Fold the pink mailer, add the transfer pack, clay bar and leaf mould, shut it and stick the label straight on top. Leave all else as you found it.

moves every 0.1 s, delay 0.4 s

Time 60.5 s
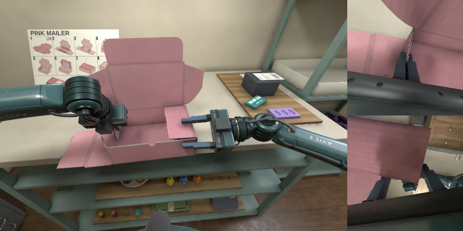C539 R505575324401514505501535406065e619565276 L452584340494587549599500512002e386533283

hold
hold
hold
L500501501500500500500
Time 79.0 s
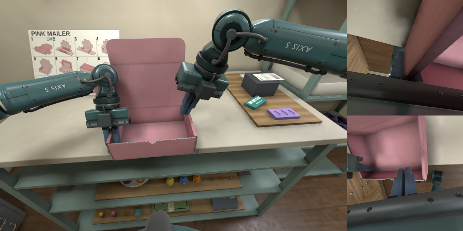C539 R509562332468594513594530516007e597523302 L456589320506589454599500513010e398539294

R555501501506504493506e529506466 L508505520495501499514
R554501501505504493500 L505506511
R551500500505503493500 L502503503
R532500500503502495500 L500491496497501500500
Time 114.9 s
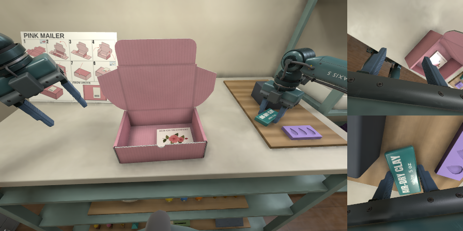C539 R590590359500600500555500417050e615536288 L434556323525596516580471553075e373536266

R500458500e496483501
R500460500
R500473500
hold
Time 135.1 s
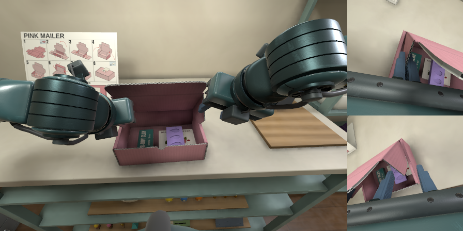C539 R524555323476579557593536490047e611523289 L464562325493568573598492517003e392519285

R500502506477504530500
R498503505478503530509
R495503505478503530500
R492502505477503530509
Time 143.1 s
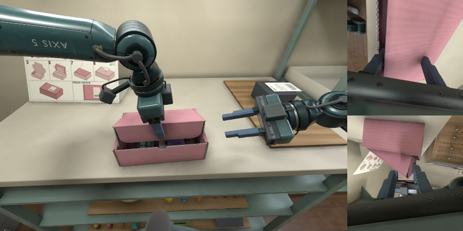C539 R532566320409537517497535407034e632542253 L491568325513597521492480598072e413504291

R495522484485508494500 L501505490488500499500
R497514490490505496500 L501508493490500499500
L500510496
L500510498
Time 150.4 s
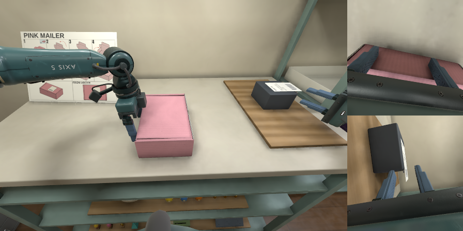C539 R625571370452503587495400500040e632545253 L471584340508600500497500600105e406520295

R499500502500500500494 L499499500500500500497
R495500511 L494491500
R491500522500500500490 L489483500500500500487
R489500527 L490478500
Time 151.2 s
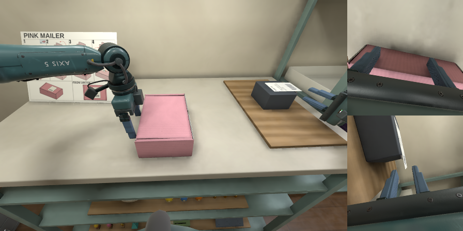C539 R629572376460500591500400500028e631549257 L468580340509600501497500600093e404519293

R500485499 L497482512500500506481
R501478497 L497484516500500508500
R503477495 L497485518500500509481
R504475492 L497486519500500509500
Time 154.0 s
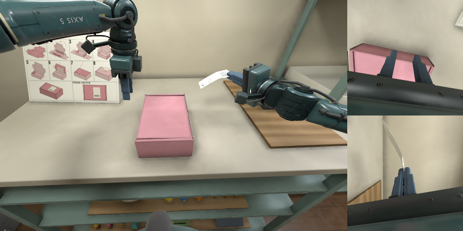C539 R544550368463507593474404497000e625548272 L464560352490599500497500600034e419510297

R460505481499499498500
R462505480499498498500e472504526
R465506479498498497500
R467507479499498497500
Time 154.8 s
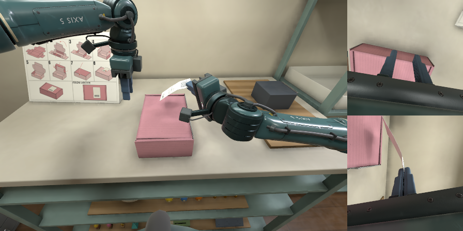C539 R510553353463511592468405499000e605556296 L464560352490599500497500600034e419510297

hold
R500500500
hold
R496500500502499497500
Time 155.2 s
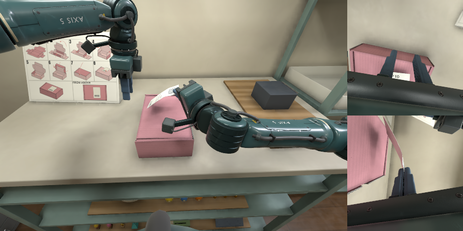C539 R501554348461513591466406499000e597558301 L464560352490599500497500600034e419510297

R491500499506498492500
R488501499508497488500
R489502499508496486500
R492503500507496485500 L505501500
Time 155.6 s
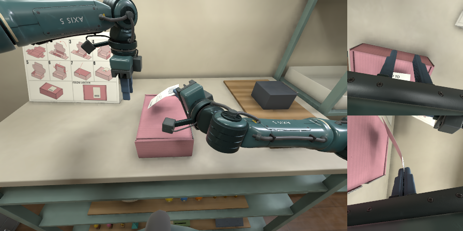C539 R501554348461513591465406499000e597558301 L464560352490599500497500600034e419510297

R493503500505497486500 L513504501
R496505500503499485500 L520506501
R501506500500501484500 L522507501
R505507500498503484500 L522508501
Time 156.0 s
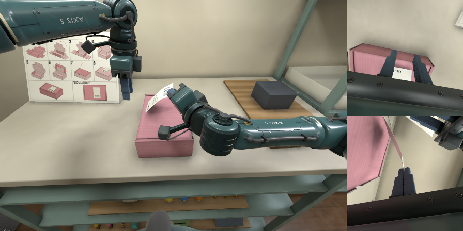C539 R497555347459510591450415487000e595556303 L464560352490599500496500600034e419510297

R506509500496504484500e493485506 L519508501
R506511500496505485500e490485507 L516509501
R505511500497505485500 L513510501
R503511500497505486500 L510512501e509503503
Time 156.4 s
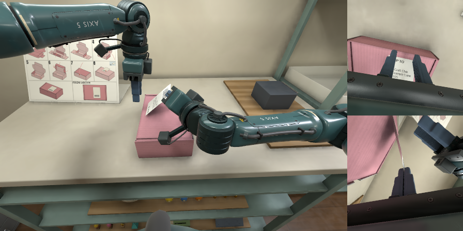C539 R496557347461517591432428484000e593552305 L472562352490599499497500600034e424511299

R501509501497504488500 L509513501
R501507500498503491500 L506510500
L503505500
hold
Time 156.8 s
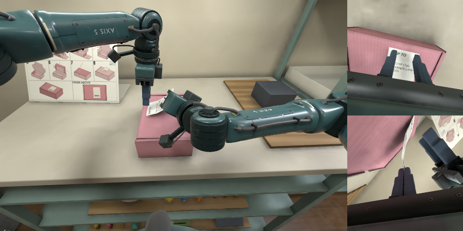C539 R499561347473529592417445493000e589546308 L479566352490599499497500600034e429513300

L500500500
hold
L500503500
L501509500
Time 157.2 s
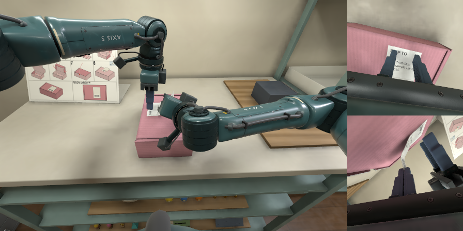C539 R499564347479533592412453497000e585545310 L481569352490599499496500600034e431514301

L501513500
L500513500
L500508500
L500505500
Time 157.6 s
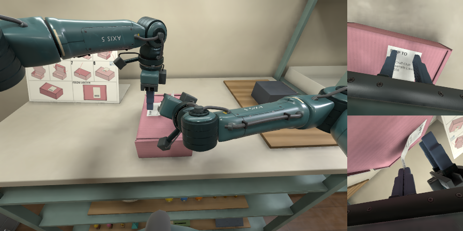C539 R499564347479533592412453497000e585545310 L481570353490600500496500600034e431514301

R500500501500500500514
hold
hold
hold
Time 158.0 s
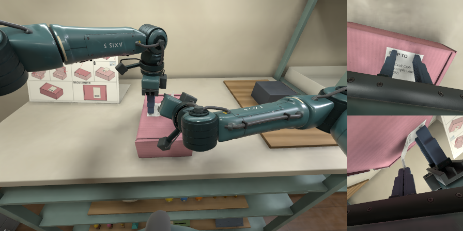C539 R499564348479533592412453497000e585545310 L481574353490600500496500600034e431516302

R501498500
R504494500
R508488501
R512484500
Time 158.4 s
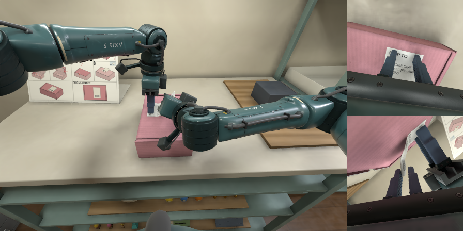C539 R499564348479533592412453497014e585545310 L481574353490600500496500600034e431516302

R518484501
R528486502
R527490502
R515495501
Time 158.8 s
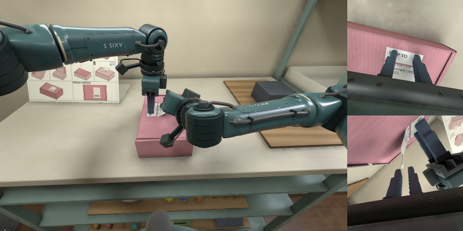C539 R501560348479533592412453497014e586543310 L481574353490600500496500600034e431516302

hold
hold
hold
hold
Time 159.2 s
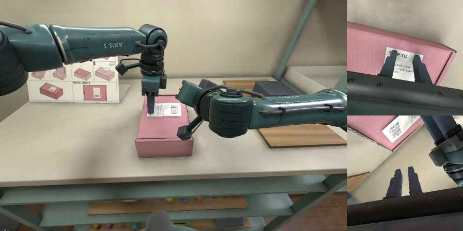C539 R511555348479533592412453497014e597540304 L481574353490600500496500600034e431516302

hold
R500501502
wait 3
R516499506500501505509 L501499500
R531498512500500510518 L504494500
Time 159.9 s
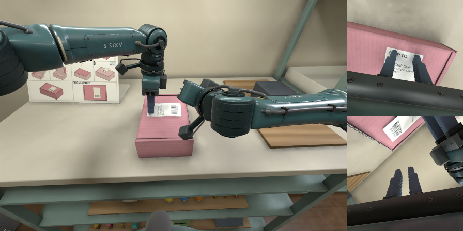C539 R511555348479533592412453497014e598540304 L481574353490600500496500600034e431516302

R540497514500500512500 L513493501500500501500
R539496513499500512514 L520496500
R538496514499500512500 L516505500
R539498514500500512510 L507511501
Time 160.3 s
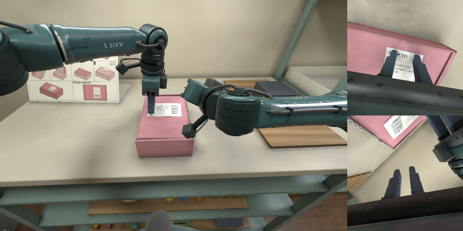C539 R515555350478532592414449497023e600541302 L481573353490600499496500600034e431516302

R539497514500500512500 L501509501
R539497514499500512510 L501503500
R538497515499500512500 L502499500
R536498513500500511500 L505494500
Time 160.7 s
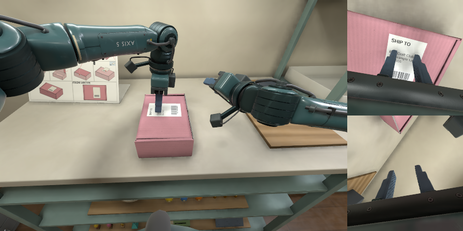C539 R531553356472529592424435498045e617543286 L487573353489599499497500600034e437516303

R523498508500500507500 L513493501
L520496501
R500500501 L517505501
L508511500
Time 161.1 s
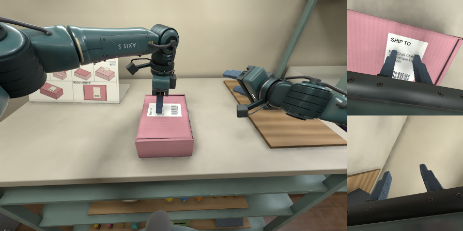C539 R548552361468524592437423498060e627543270 L488573353489599500496500600034e438517303

R500500500 L502509500
L500503500
L501498500
L505493500
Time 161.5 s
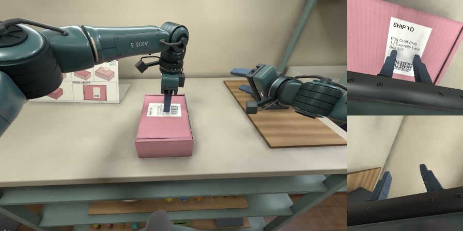C539 R552552363467523592440420498060e628543265 L494573353489599499497500600034e444517303

L515492501
L523497501
L519506501
L509511500
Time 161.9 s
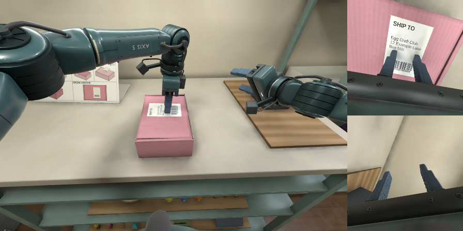C539 R552552363467523592440420498060e629543265 L495574353489599499496500600034e444518303

L501509500
L500502500
L499489500
L495476499500500500506
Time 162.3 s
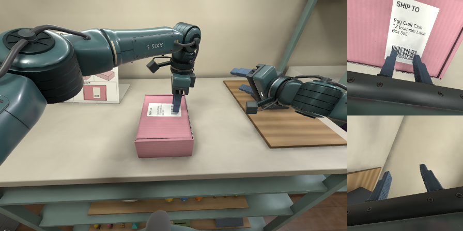C539 R552552363467523592440420498060e628543265 L502574353489599499496500600034e452519303

L484471496
L470476492500500500516
L458482489e454480494
L451485486500500500511
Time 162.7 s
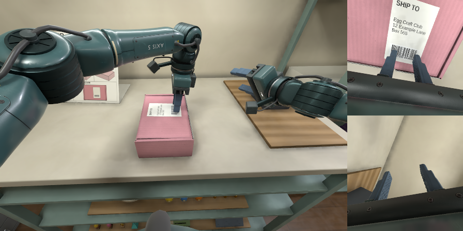C539 R552552363467523592440420498060e628543265 L502571353489599499496500600034e453519303

L448486485
L447486485499500500511
L447486485
L447486485499500500511
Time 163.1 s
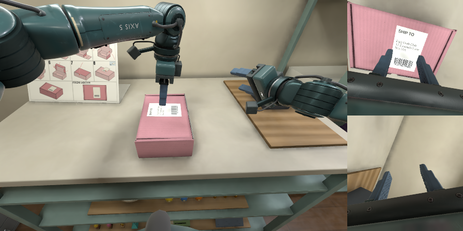C539 R552552363467523592440420498060e629543265 L489562350490599500497500600055e440512301

L448486485
L451487486
L470492491e478496484
L488497496
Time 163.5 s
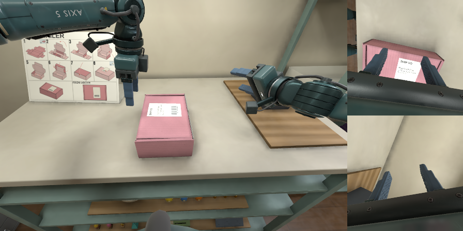C539 R552552363467523592440420498060e629543265 L467556344490599500497500600074e418507295

L500500500
hold
hold
hold
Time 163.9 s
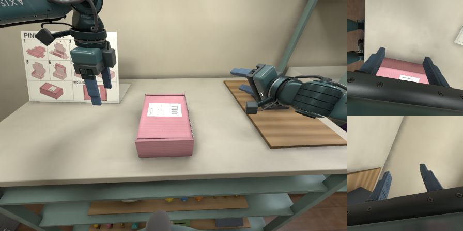C539 R552552363467523592440420498060e629543265 L451552339490600500497500600080e403506287

hold
hold
hold
hold
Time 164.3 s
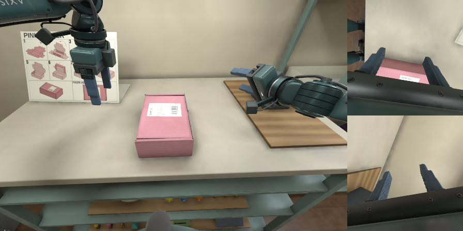C539 R552552363467523592440420498060e629543265 L450552339490599500497500600080e403505286

hold
hold
hold
hold
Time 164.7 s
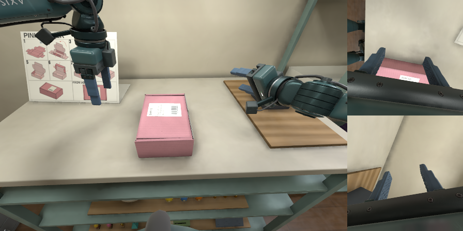C539 R552552363467523592440420498060e628543265 L450552339490599500497500600080e403505287

hold
hold
hold
hold
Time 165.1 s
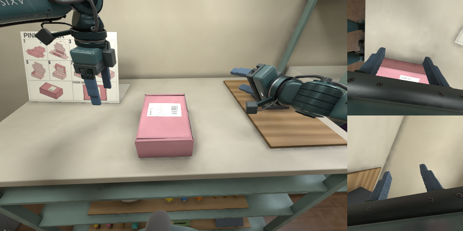C539 R552552363467523592440420498060e628543265 L450552339490599500497500600080e403505287

done
